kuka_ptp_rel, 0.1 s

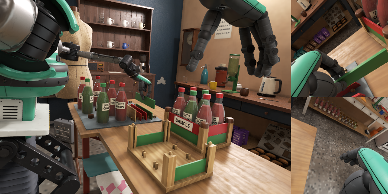R joints 70 117 -40 130 -88 74 -138, 354 -423 359, -1 1 -100, 94 -35 -1, 96, tips 15 -12 123, 21 106 124, 4 106 125, -13 107 122, -28 104 102. L joints 82 66 -85 112 48 -61 58, 542 252 149, 5 2 -100, -100 -3 -5, 1, tips 15 -39 125, 24 -56 126, 6 -56 126, -10 -41 56, -22 -42 51. Torso joints 265. Base. Camera 78 -663 368, 45 87 -21, 89 -45 6

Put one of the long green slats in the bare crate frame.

L: PTP_REL {A1 1.73, A2 -1.36, A3 -1.07, A4 3.06, A5 -0.73, A6 -3.28, A7 3.41}
L: GRIP(0.5)
